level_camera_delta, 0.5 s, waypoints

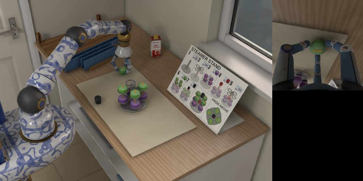R -74 1152 1612, -5 100 -5, 98 6 17, 47, tips 0 -32 146, 27 16 146, -27 15 147. Camera 1192, 0 63 78, 100 0 0

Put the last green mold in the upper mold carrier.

R501488498500500500478t500513497i483491494m517490493
